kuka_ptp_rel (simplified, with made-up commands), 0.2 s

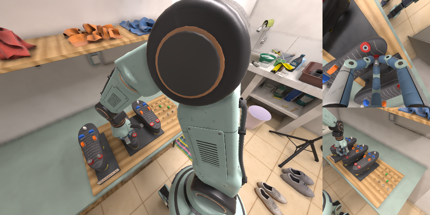R joints -23 10 121 -4 42 -87, 355 153 176, 0 0 -100, -40 92 0, 13, tips 0 -14 147, 13 7 147, -12 8 146. Torso joints 285. Base. Camera 35 163 714, 53 -40 -75, -60 -80 0

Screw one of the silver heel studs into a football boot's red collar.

PTP_REL {A1 0.10, A2 -0.05, A3 -0.10, A4 0.19, A5 0.22, A6 23.63}
GRIP(0.4)
